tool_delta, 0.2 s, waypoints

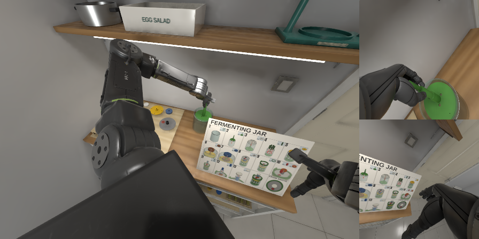R 310 323 84, 0 100 0, 84 0 54, 81, tips 13 -10 103, 18 89 104, 3 90 105, -11 90 102, -24 88 86. L 151 466 530, 4 100 3, -56 5 -83, 8, tips 12 -28 103, 19 -49 105, 4 -49 105, -8 -36 47, -18 -35 43. Base. Head 57 48. Camera 1540, 0 75 67, 100 0 0

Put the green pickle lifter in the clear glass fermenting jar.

R500500500500500500500 L499503557499500500492t502484494i499508497m501506497r500500500l501501501 B500500500
